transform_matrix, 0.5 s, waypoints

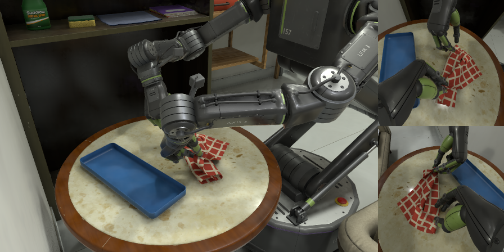R 493 -34 638, -50 4 -86, 52 81 -27, 20, tips 14 28 124, 26 63 128, 4 63 126, -10 40 64, -21 39 58. L 517 110 639, -63 1 -78, -38 87 32, 0, tips 14 -40 125, 24 -50 126, 6 -52 126, -10 -43 56, -22 -42 51. Base. Camera 831 655 1087, -41 -76 -51, -88 48 -1
right matrix: -0.689 0.519 -0.505 0.493 0.584 0.811 0.036 -0.034 0.428 -0.270 -0.862 0.638; gripper: 0.020; thumb: 0.014 0.028 0.124; index: 0.026 0.063 0.128; middle: 0.004 0.063 0.126; ring: -0.010 0.040 0.064; little: -0.021 0.039 0.058
left matrix: -0.682 -0.375 -0.628 0.517 -0.492 0.870 0.014 0.110 0.542 0.319 -0.778 0.639; gripper: 0.000; thumb: 0.014 -0.040 0.125; index: 0.024 -0.050 0.126; middle: 0.006 -0.052 0.126; ring: -0.010 -0.043 0.056; little: -0.022 -0.042 0.051
base: 0.000 0.000 0.000

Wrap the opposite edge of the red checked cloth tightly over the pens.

right matrix: -0.654 0.722 -0.223 0.442 0.733 0.679 0.050 0.004 0.188 -0.131 -0.973 0.641; gripper: 0.037; thumb: 0.014 0.021 0.124; index: 0.024 0.072 0.126; middle: 0.006 0.072 0.125; ring: -0.010 0.040 0.066; little: -0.021 0.039 0.059
left matrix: -0.681 -0.375 -0.629 0.507 -0.492 0.870 0.013 0.112 0.543 0.318 -0.777 0.639; thumb: 0.016 -0.059 0.119; index: 0.021 -0.041 0.122; middle: 0.006 -0.044 0.121; ring: -0.011 -0.042 0.056; little: -0.021 -0.042 0.051
